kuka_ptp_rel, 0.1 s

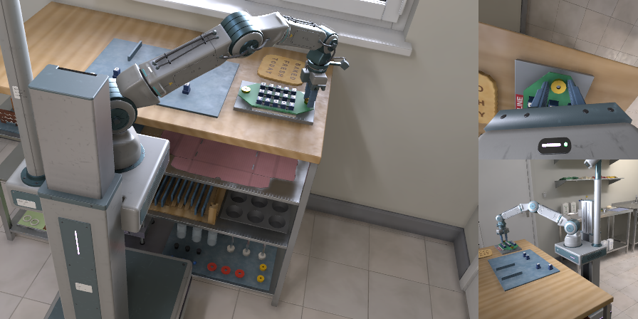R joints 58 59 20 54 -18 69 -149, 501 -518 49, 0 0 -100, -95 -30 0, 37. Torso joints 499. Base. Camera -948 -418 971, 76 5 -65, 17 -98 11

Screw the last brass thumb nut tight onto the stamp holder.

PTP_REL {A1 0.01, A2 -0.04, A3 -0.01, A4 0.06, A5 0.02, A6 -0.03, A7 0.00}
